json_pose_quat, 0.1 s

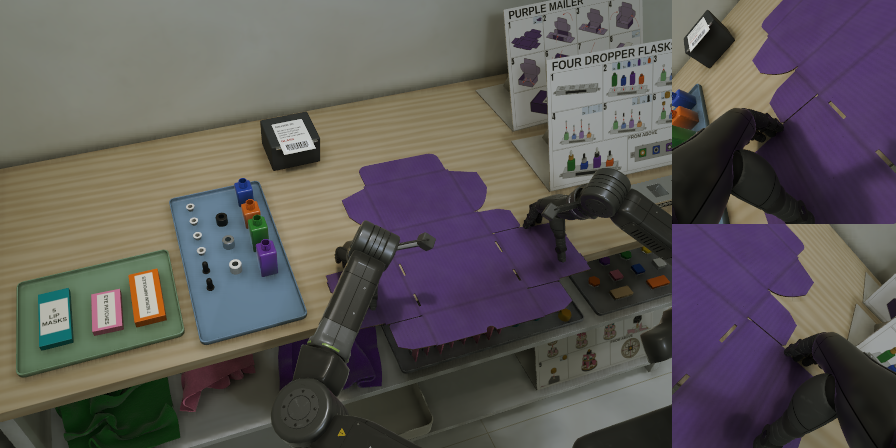R 618 -206 822, -13 -1 -99, 99 5 -13, 96, tips 15 -12 123, 21 105 124, 4 107 125, -13 107 122, -28 104 102. L 628 202 822, -12 1 -99, -99 12 12, 96, tips 15 12 123, 21 -106 124, 5 -107 125, -13 -107 122, -28 -104 102. Base. Camera -89 526 1838, 64 -23 -73, -32 -95 2
{"right": {"position": [0.618, -0.206, 0.822], "rotation": [0.043, -0.686, -0.724, 0.047], "gripper": 0.096, "thumb": [0.015, -0.012, 0.123], "index": [0.021, 0.105, 0.124], "middle": [0.004, 0.107, 0.125], "ring": [-0.013, 0.107, 0.122], "little": [-0.028, 0.104, 0.102]}, "left": {"position": [0.628, 0.202, 0.822], "rotation": [0.042, 0.663, -0.746, -0.045], "gripper": 0.096, "thumb": [0.015, 0.012, 0.123], "index": [0.021, -0.106, 0.124], "middle": [0.005, -0.107, 0.125], "ring": [-0.013, -0.107, 0.122], "little": [-0.028, -0.104, 0.102]}, "base": [0.000, 0.000, 0.000]}

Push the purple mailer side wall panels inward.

{"right": {"position": [0.624, -0.206, 0.847], "rotation": [0.049, -0.686, -0.724, 0.053], "index": [0.021, 0.105, 0.125], "middle": [0.004, 0.101, 0.127]}, "left": {"position": [0.634, 0.202, 0.848], "rotation": [0.046, 0.663, -0.746, -0.052], "index": [0.021, -0.105, 0.125], "middle": [0.005, -0.103, 0.126]}}
